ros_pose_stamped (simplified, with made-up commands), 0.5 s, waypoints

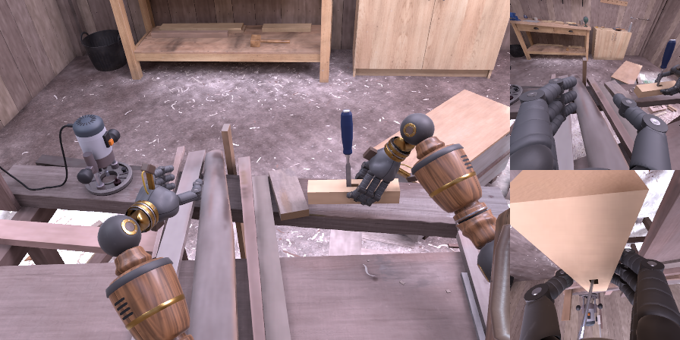R 663 -434 892, 34 39 -85, -73 68 2, 44, tips 0 -34 145, 23 27 146, 0 28 147, -23 28 147. L 817 -14 1063, 54 -80 -27, -83 -56 3, 55, tips 0 37 145, 23 -36 147, 0 -36 147, -23 -36 147. Camera 99 237 1711, 65 -40 -65, -58 -81 -8
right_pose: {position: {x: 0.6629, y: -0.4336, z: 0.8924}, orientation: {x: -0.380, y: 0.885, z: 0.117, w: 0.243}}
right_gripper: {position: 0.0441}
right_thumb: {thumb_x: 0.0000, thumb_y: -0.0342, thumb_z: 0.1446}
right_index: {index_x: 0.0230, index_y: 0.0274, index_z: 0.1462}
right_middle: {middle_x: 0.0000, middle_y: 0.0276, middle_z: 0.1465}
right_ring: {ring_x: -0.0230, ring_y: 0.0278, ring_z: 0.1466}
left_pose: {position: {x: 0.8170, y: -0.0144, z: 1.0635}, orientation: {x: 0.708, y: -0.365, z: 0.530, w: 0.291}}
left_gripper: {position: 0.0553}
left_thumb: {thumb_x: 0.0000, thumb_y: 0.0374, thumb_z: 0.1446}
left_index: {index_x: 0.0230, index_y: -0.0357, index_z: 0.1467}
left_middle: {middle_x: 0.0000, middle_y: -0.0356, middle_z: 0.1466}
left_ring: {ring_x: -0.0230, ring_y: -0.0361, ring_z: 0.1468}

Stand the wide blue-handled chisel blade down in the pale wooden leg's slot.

right_pose: {position: {x: 0.6311, y: -0.4993, z: 0.8558}, orientation: {x: -0.401, y: 0.874, z: 0.123, w: 0.245}}
right_gripper: {position: 0.0293}
right_thumb: {thumb_x: 0.0000, thumb_y: -0.0095, thumb_z: 0.1380}
right_index: {index_x: 0.0230, index_y: 0.0142, index_z: 0.1434}
right_middle: {middle_x: 0.0000, middle_y: 0.0143, middle_z: 0.1436}
right_ring: {ring_x: -0.0230, ring_y: 0.0145, ring_z: 0.1435}
left_pose: {position: {x: 0.8155, y: -0.0132, z: 1.0641}, orientation: {x: 0.707, y: -0.365, z: 0.530, w: 0.292}}
left_gripper: {position: 0.0558}
left_thumb: {thumb_x: 0.0000, thumb_y: 0.0378, thumb_z: 0.1446}
left_index: {index_x: 0.0230, index_y: -0.0360, index_z: 0.1468}
left_middle: {middle_x: 0.0000, middle_y: -0.0360, middle_z: 0.1466}
left_ring: {ring_x: -0.0230, ring_y: -0.0356, ring_z: 0.1461}
